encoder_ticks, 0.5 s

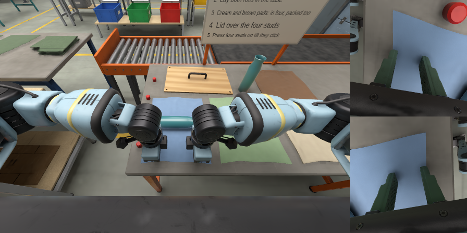R joints 106 29 -94 123 75 -88 5, 369 -81 15, 0 -1 -100, -100 1 0, 36. L joints 111 27 -99 122 77 -83 6, 371 69 18, 1 -1 -100, 100 0 1, 35. Torso joints 384. Base. Head 0 53. Camera 197 0 478, 60 0 -80, 0 -100 0
3251,2378,976,3447,2902,1049,2105,36,3308,2356,924,3439,2923,1105,2121,35,384,0,0,2048,2049,2651

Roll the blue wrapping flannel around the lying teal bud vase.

3248,2378,974,3446,2897,1051,2105,36,3305,2357,921,3438,2918,1107,2120,35,384,0,0,2048,2048,2651
